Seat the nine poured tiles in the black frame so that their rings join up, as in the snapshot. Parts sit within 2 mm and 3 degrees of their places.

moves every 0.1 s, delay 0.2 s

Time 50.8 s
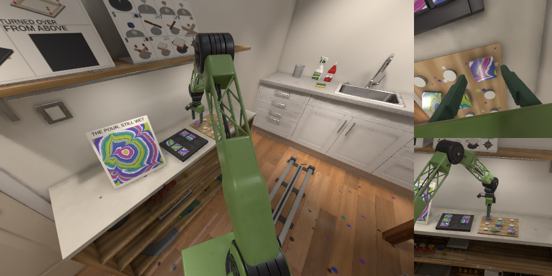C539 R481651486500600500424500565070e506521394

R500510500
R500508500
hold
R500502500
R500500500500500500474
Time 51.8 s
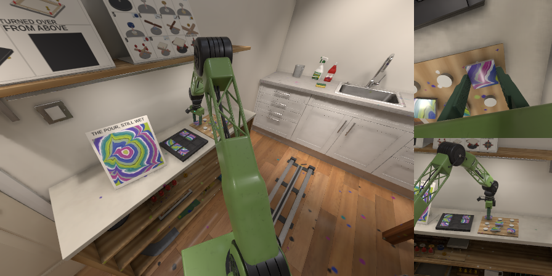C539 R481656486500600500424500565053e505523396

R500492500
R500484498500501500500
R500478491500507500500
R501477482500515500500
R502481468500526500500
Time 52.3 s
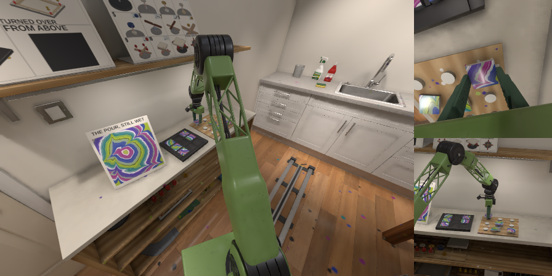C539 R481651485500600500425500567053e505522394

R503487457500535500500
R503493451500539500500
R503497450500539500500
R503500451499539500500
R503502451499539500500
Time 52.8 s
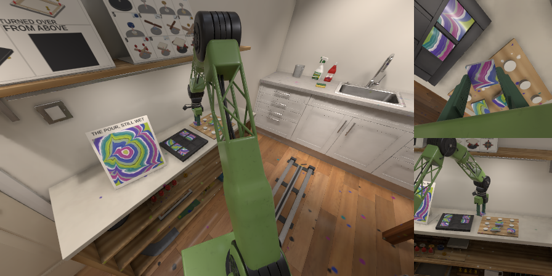C539 R483644465500600501473499596053e507508381

R503503451499539500500
R502507452500539500500
R503512454500538500500
R502515464499529501500
R501515477499518501500
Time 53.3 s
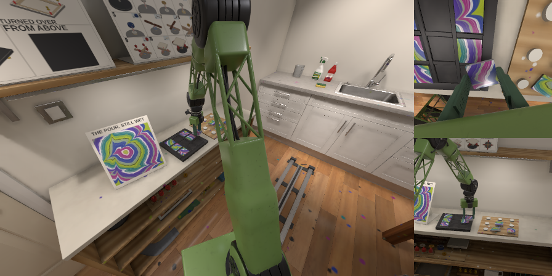C539 R484647439500600501544499590053e508498366

R500512490499509500500
R500507497
hold
hold
R500500500
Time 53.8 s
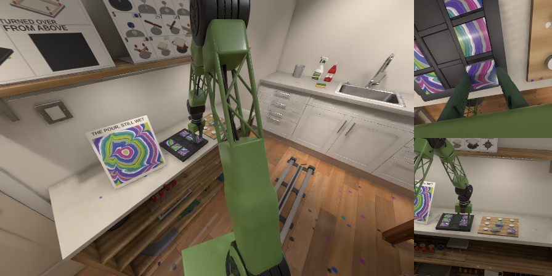C539 R485653430500600500564500576053e507497365

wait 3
R500501500
R500503500
R500505500501499500500
R499506500
R499505500
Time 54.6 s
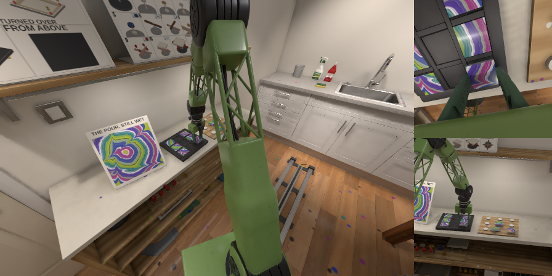C539 R485654430500600500564500577053e506497365

R500505501
R501504500
R500504500
hold
R500501500
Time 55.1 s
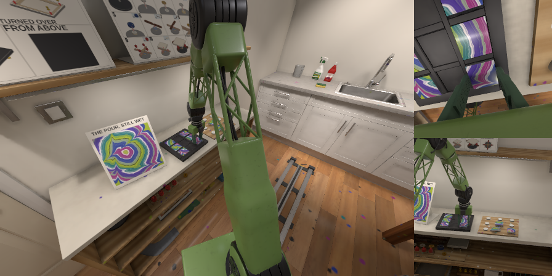C539 R484656430500600501564499577053e506499367

hold
hold
R500500500500500500510
R500500500500500500505
hold
hold
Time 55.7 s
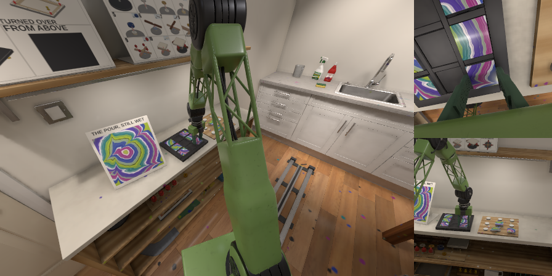C539 R484657430500600501564499577056e506499367

hold
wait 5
R500492500
R502483501500499500500
R508476507500493498500
R516476517501485496514
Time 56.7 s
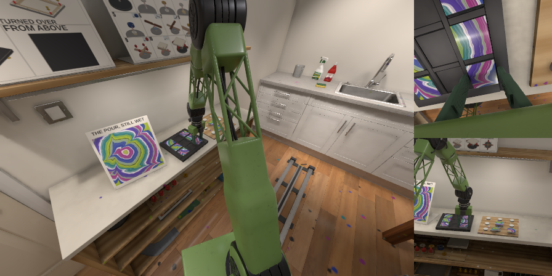C539 R484654430500600501564499577058e507497365

R529480530502473493500
R541486541502462490500
R548495548500457487500
R549500549499456486500
R548505548498457485500
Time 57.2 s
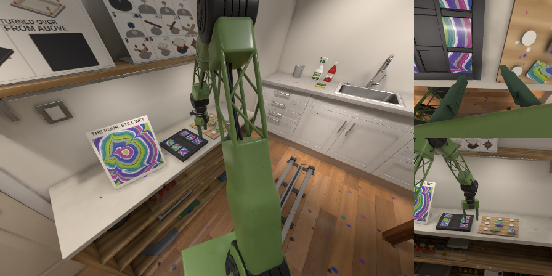C539 R499644445511599505522493597072e513497367

R544508544497460485500
R532509534498470489500
R521509521499482493500
R510507509500492496500
R503506503500497498500
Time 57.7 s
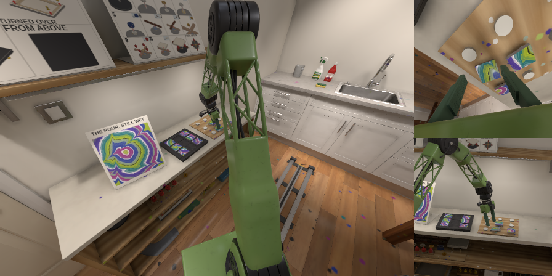C539 R520647466526596513455500589072e518505379

hold
hold
hold
hold
hold
hold
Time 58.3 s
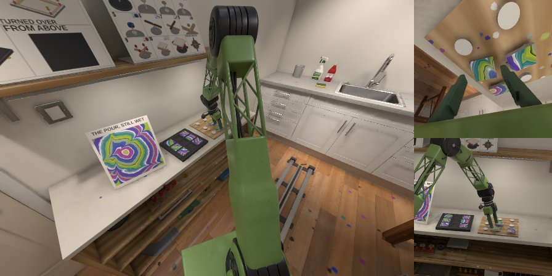C539 R522649468528595514451501587072e518506380

hold
R500501501500500500494
R501503501
R501505501
R502506501
R502506502
R502506501
R501505501501500500500
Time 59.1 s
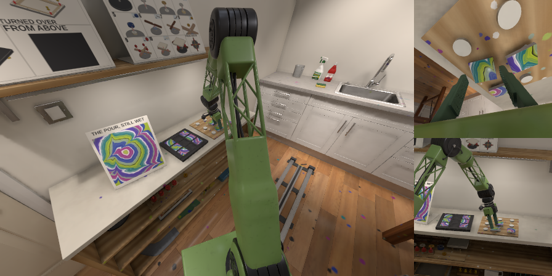C539 R522651468528595514451501587066e519507382

R501505501
R502506501
R502506501
R502505501
R501504500
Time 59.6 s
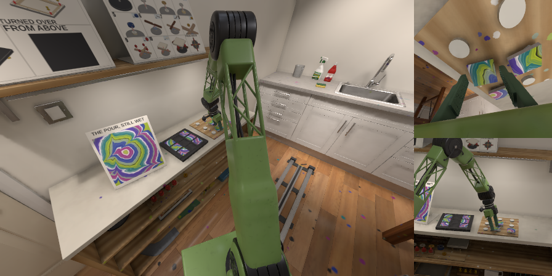C539 R523654469528595515451501587066e519508383

R500503500
R500501500
hold
hold
R500500500500500500474
hold
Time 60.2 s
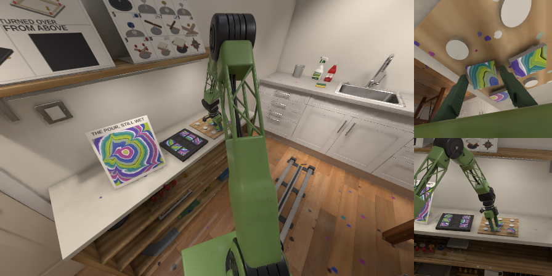C539 R524656469528595515451501587066e519509384

hold
hold
hold
hold
hold
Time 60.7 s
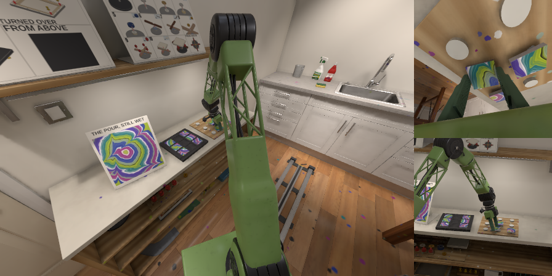C539 R524656469528595515451501587053e519509384

hold
R500492500
R499485500500501500500
R493480497501506502500
R486481495503514504500
R476483490505525506500
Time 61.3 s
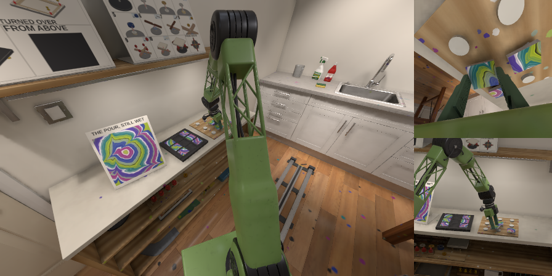C539 R523651469528595515454499589053e519507381

R467488487507534508500
R461496485507538509500
R461499484507540509500
R460500484507541509500
R460500484506541509500
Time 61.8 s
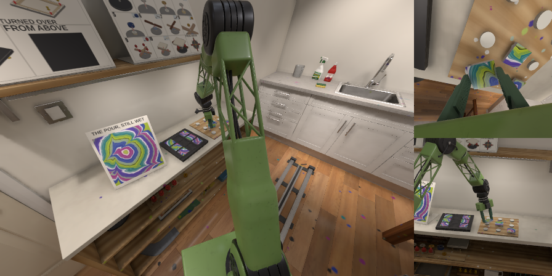C539 R508646463523597512507486599053e514503376

R461500484505540509500
R461501484504540509500
R461500484504541508500
R461500484503541508500
R461500484502541507500
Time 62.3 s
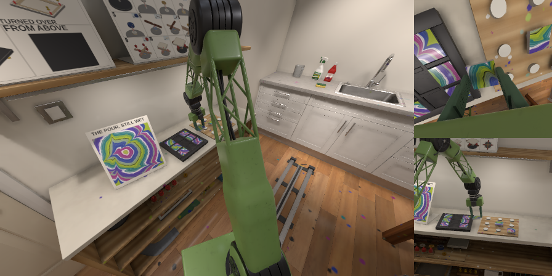C539 R486646454515599508575484565053e505502372

R461500484502541507500
R460501485501542506500
R461501484501542506500
R461505485500541506500
R463508485500540506500
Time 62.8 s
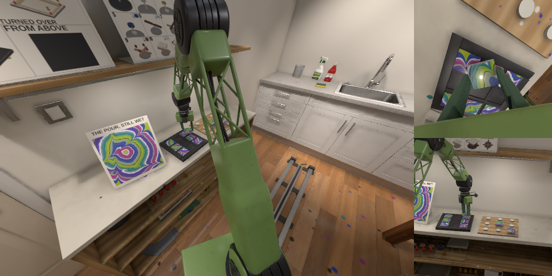C539 R463646445506600503599494485053e494502368

R467511487499534505500
R477512491499524503500
R488511495499514502500
R495508498
R499504499
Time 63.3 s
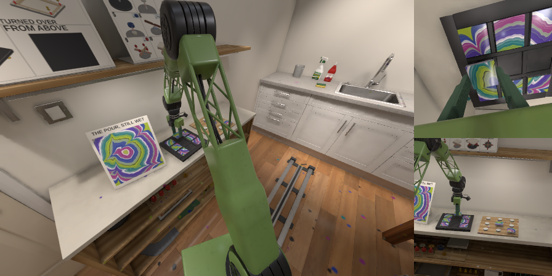C539 R449651439501600500578500438053e487505368

R500501500500500500500
hold
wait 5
R500501500
R501504500
R501506500
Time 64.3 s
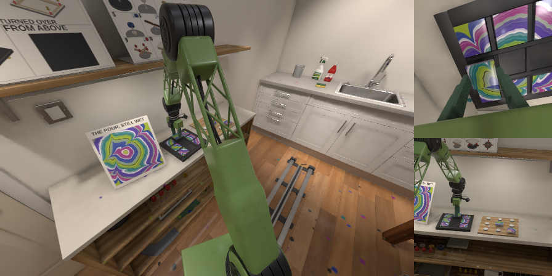C539 R448652439500600500577500436053e486506369

R501506500
R500505500
R500505500
R500505500
R500504500
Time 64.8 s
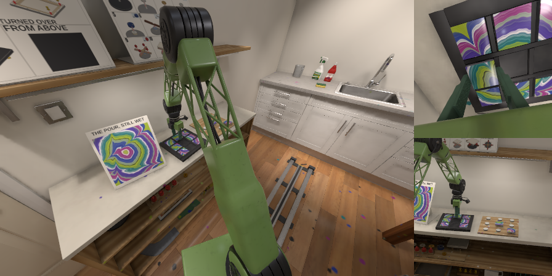C539 R449656439500600500577500436053e485507370

hold
R500501500
hold
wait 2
R500500500500500500510
R500500500500500500505
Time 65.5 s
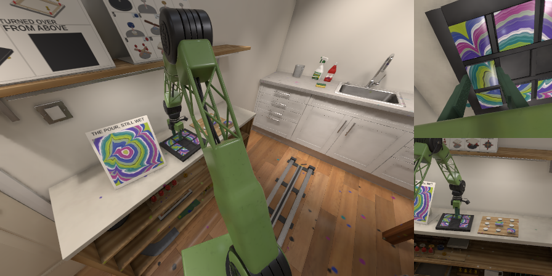C539 R449657439500600500577500436053e485508371

hold
hold
hold
hold
R500494500
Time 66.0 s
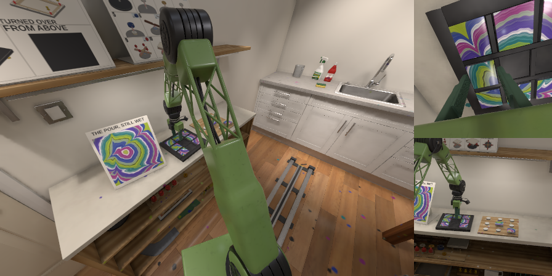C539 R449657439500600500577500436057e485508371

R501486501
R508479506
R518478513500500500514
R532482524500501500500
R543488533
R550495539500501500500
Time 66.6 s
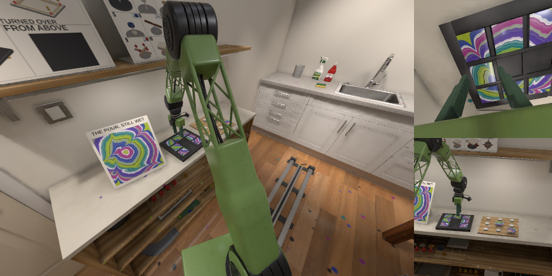C539 R452649442500600500577500436058e489504368

R553498540500502500500
R553500540
R553500541500501499500
R553501541501501499500
R553502540501502500500
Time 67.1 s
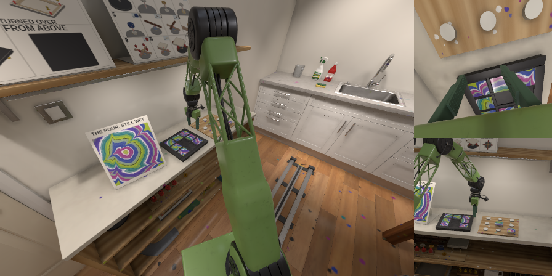C539 R478646461499600499575500434072e505507378

R551503538
R547504535500501500500
R534506526500501499500
R521505516
R509503507
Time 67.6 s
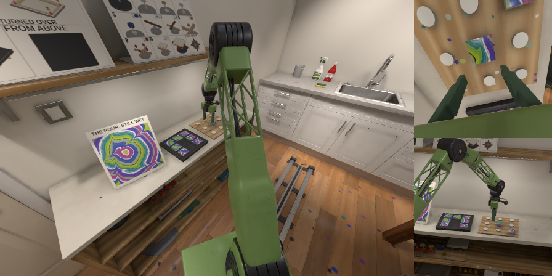C539 R508647484499600499573500432072e522516392

R503502502
hold
hold
hold
R500500500
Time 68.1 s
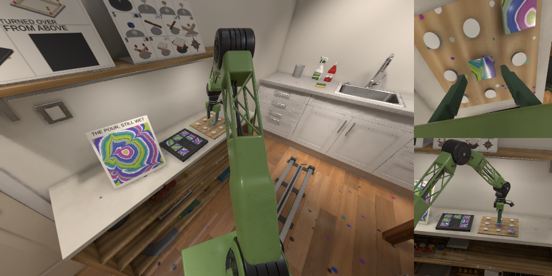C539 R511649487500600500573500432072e523518394

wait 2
R500505500
R500510500500500500497
R501514501
R501513500500500501496
R500511500
R500508500
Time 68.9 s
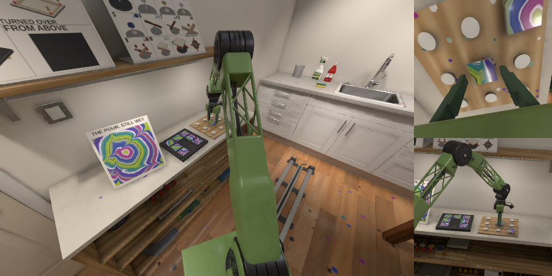C539 R512653487500600500573500432067e523519395

hold
hold
R500499500500500500474
hold
hold
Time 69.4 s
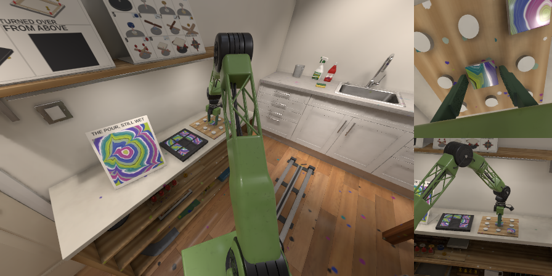C539 R512656487499600500573500432059e523521397

hold
hold
R500500500
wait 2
R500493500
R499486498
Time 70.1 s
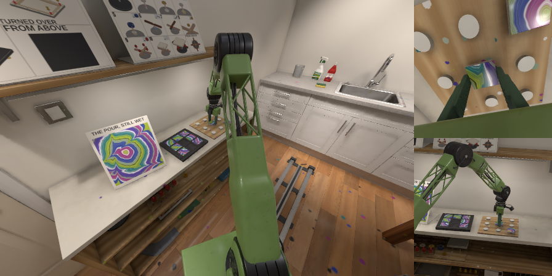C539 R512656487499600500573500432053e523521397

R495481491
R489482481500499500500
R481484465
R474488451500499499500
R469494445
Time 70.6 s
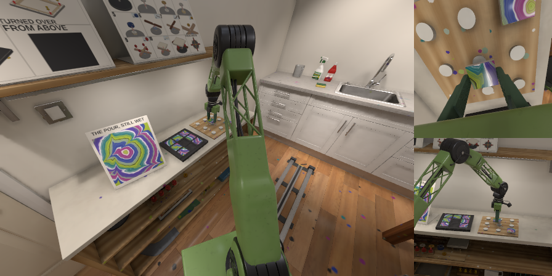C539 R508648481499600500574501432053e522516391

R468499443499499500500
R468500441
R468500441499498500500
R468500441
R468503442
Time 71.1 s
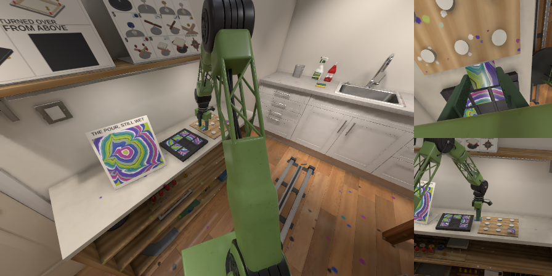C539 R492646451500600500575500434053e513502374

R469506444499499500500
R472510449499498500500
R479512462
R487512476
R494509490
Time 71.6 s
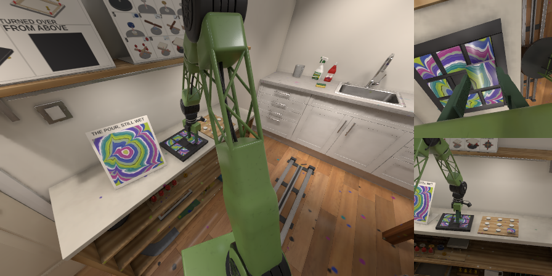C539 R475650421501600500577499436053e502493358

R498505497
hold
R500501500
hold
hold
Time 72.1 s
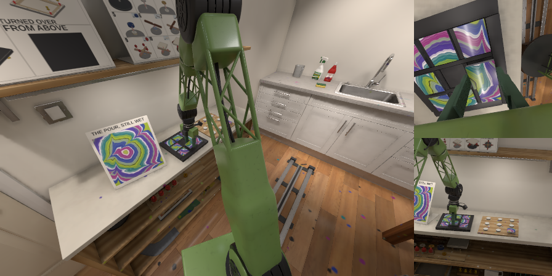C539 R474653418500600500577499436053e500494358

hold
R500501501
R500503501501500501500
R500505501
R500506500
R500506500
R500505500
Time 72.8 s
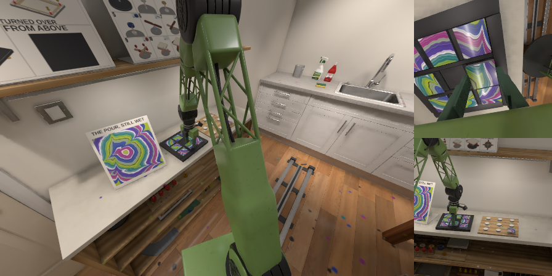C539 R474655418500600500577501436053e500495359

R500504500
R500504500
R500502499
hold
hold
